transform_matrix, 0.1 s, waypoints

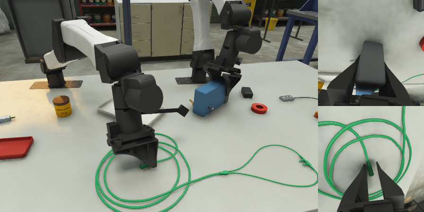R 538 56 837, 32 7 -94, 89 33 33, 25. L 249 332 867, 21 -27 -94, 80 61 0, 47. Camera 924 26 1231, -85 10 -52, 11 99 2
right matrix: -0.332 0.887 0.323 0.538 0.942 0.328 0.066 0.056 -0.047 0.326 -0.944 0.837; gripper: 0.025
left matrix: -0.569 0.795 0.210 0.249 0.748 0.606 -0.271 0.332 -0.343 0.003 -0.939 0.867; gripper: 0.047

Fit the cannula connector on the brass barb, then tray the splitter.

right matrix: -0.331 0.883 0.332 0.538 0.942 0.328 0.064 0.056 -0.052 0.335 -0.941 0.837
left matrix: -0.572 0.794 0.204 0.249 0.746 0.607 -0.274 0.332 -0.342 -0.005 -0.940 0.867; gripper: 0.037
